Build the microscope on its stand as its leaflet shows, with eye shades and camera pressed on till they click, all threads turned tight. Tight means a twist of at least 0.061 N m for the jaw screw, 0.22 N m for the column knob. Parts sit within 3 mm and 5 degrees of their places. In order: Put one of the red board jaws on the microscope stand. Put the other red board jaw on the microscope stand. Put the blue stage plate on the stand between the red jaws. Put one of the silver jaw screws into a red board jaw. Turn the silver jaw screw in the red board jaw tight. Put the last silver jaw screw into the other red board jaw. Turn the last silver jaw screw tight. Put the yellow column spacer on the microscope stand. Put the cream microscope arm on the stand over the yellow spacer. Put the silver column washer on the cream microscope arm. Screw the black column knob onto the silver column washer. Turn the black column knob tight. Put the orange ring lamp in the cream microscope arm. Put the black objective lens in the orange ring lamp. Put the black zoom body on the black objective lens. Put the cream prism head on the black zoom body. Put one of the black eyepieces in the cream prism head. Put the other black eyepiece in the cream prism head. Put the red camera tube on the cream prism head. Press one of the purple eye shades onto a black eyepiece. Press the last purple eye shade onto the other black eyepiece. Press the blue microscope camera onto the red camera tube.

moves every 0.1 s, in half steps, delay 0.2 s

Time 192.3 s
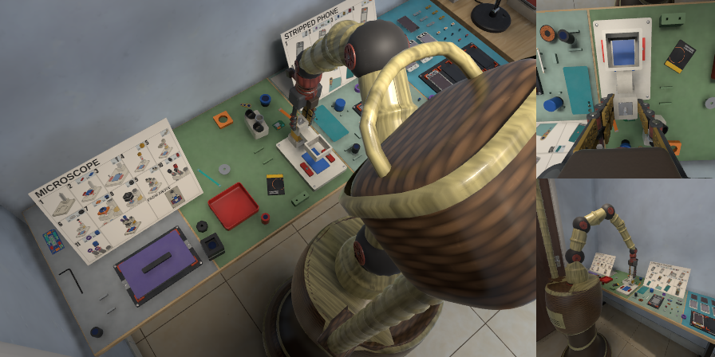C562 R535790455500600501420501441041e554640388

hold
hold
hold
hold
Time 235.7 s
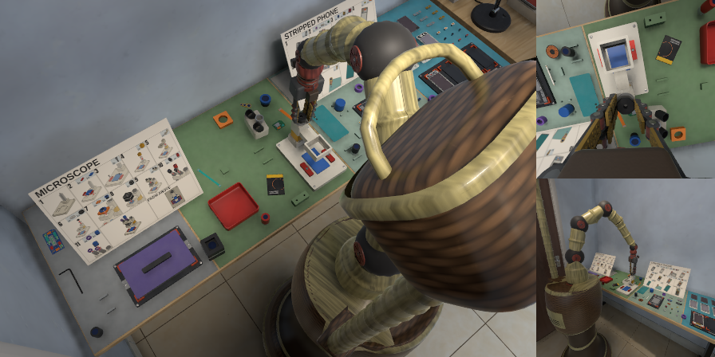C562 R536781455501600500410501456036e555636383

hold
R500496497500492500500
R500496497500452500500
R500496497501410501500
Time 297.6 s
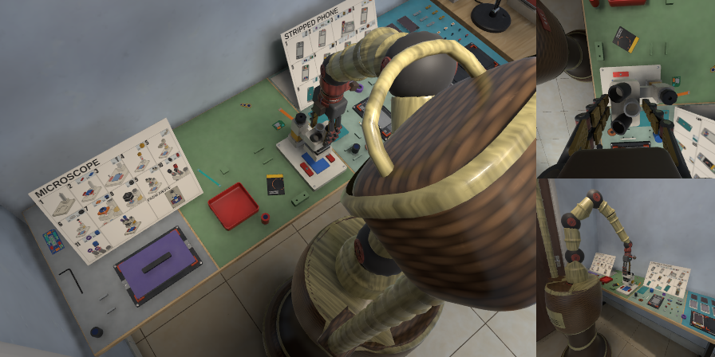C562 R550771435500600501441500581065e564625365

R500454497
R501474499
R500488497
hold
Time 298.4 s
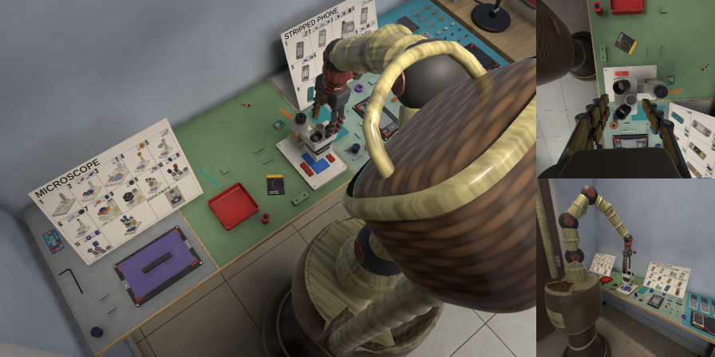C562 R549759434500600500441500581065e565620356

R427494429499500501500
R413512417497500503500
R410520420
R411524419497500503500
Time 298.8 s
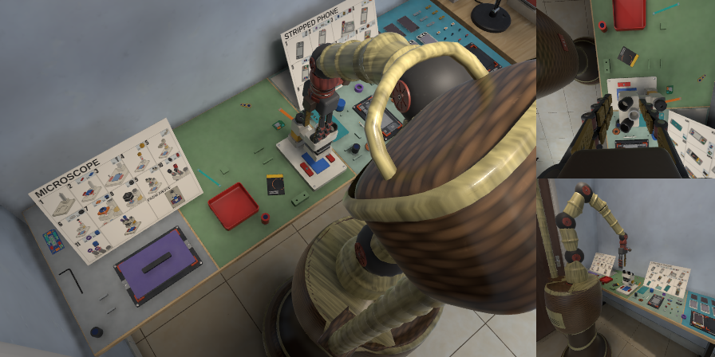C562 R538756424500600500441500581049e564618349

R413524417497500506500
R413524417497500506500
R413524417497500506500
R411524419
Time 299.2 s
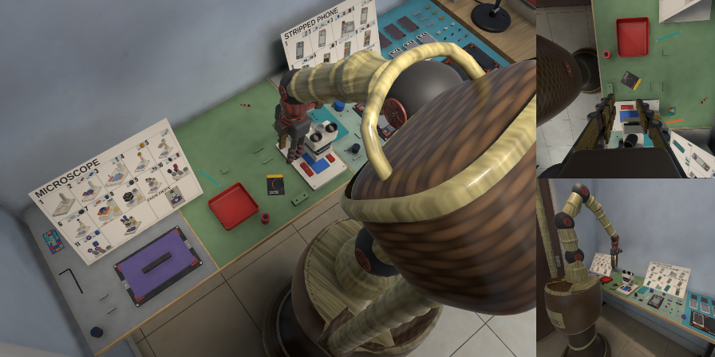C562 R518762406499600500441500581040e559618344

R413524420496500504500
R414524419496500504500
R413524420497500506500
R414524419497500506500
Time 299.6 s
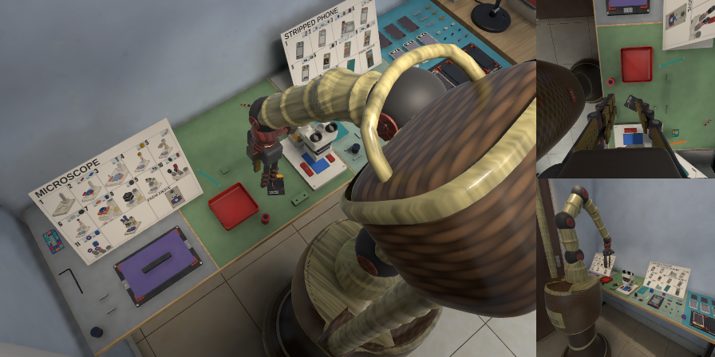C562 R499767390498600498441500581040e552620342

R414524419
R413524420496500504500
R413524420
R413524420497500506500
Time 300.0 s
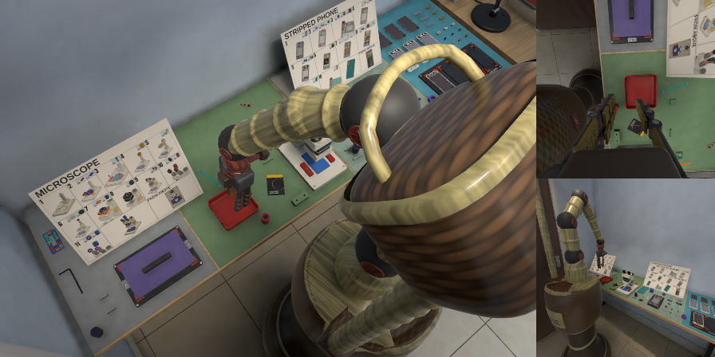C562 R481772373496600498441500581040e542622341

R413524420496500507500
R413522420
R413524420
R413524420496500504500
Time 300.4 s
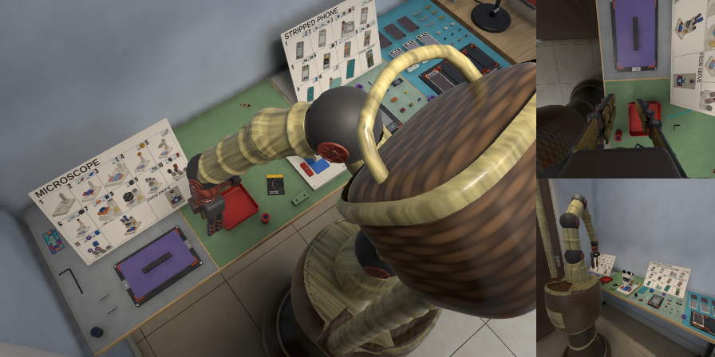C562 R463778356494600496441500581040e530627338

R411524422
R411522422497500506500
R413522420497500506500
R413522420
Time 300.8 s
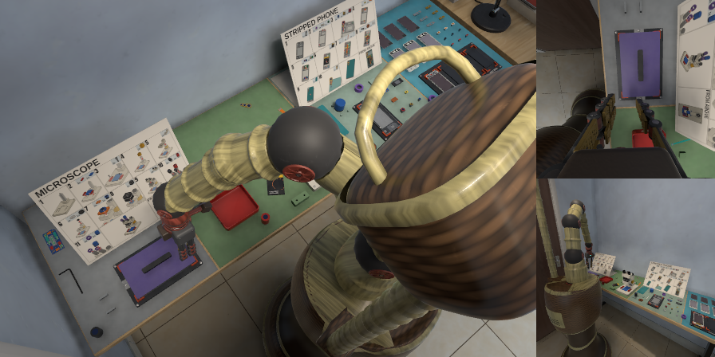C562 R444783340493600495441500581040e516633333

R413522420496500504500
R413524420
R411524422497500506500
R410522420
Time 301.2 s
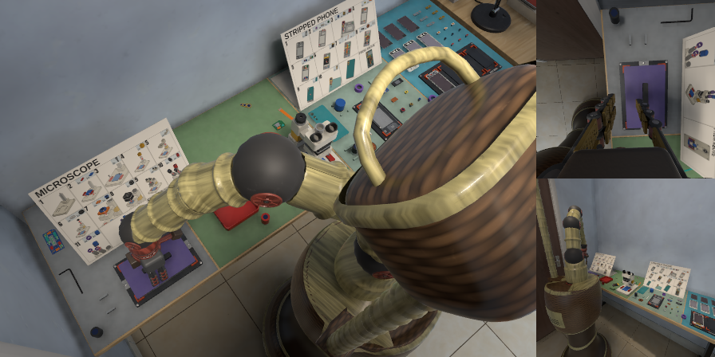C562 R426789323491599494441500581040e503641326

R413522420497500506500
R413524420
R411524422497500506500
R415526423
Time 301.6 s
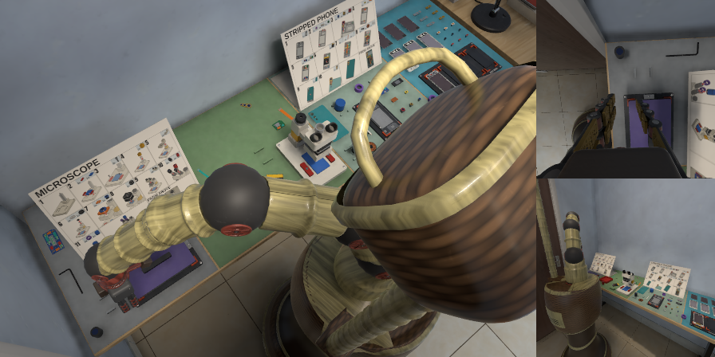C562 R408794307489599493441500581040e492651318

R422530430
R446536452497500503500
R471536475
R492522494
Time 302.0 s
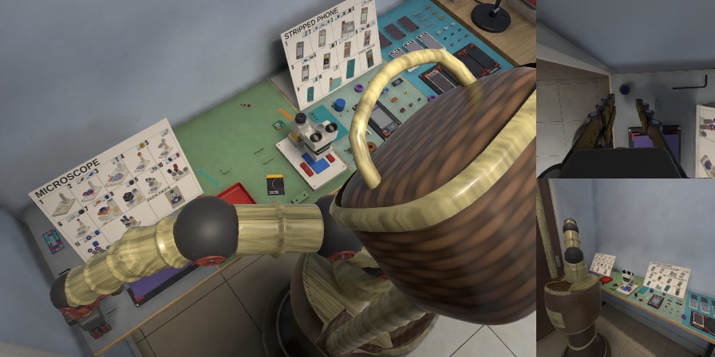C562 R393800294489599492441499581040e484661312

hold
hold
hold
R500498500
